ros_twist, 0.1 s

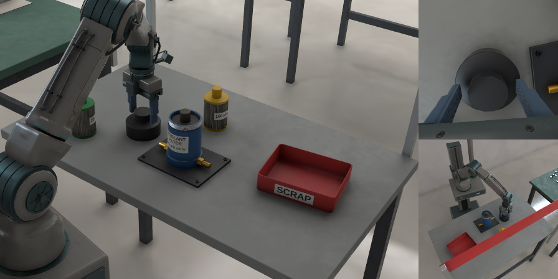R 565 257 62, 1 0 -100, 6 -100 0, 75. Camera -358 -928 959, 59 59 -55, 72 -69 4

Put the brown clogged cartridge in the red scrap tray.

twist: {linear: {x: -0.008, y: -0.018, z: 0.141}, angular: {x: -0.04, y: -0.08, z: -0.04}}
gripper: {position: 0.075}
